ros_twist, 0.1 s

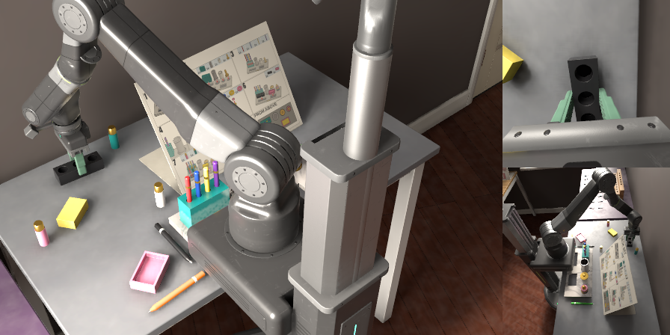R 603 172 829, 0 0 -100, 100 -8 0, 39. Base. Camera -650 581 1926, 59 -45 -67, -62 -78 -2

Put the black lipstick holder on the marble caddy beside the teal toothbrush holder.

twist: {linear: {x: 0.006, y: 0.000, z: 0.067}, angular: {x: 0.00, y: 0.00, z: 0.00}}
gripper: {position: 0.030}
cmd_vel: {linear: {x: 0.000, y: 0.000}, angular: {z: 0.00}}
